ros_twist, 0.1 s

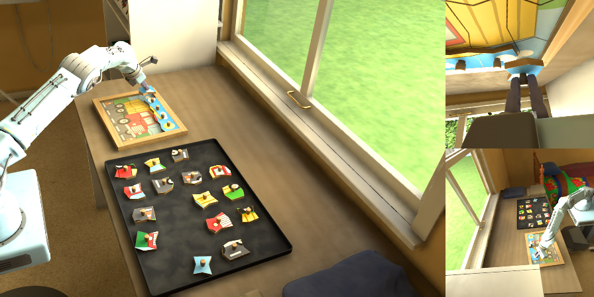R 638 546 841, 50 16 -85, -31 95 0, 13. Base. Camera 254 -912 1689, 37 70 -61, 91 -41 7

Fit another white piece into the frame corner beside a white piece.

twist: {linear: {x: 0.004, y: 0.029, z: -0.055}, angular: {x: -0.02, y: 0.01, z: 0.05}}
gripper: {position: 0.009}
cmd_vel: {linear: {x: 0.000, y: 0.000}, angular: {z: 0.00}}
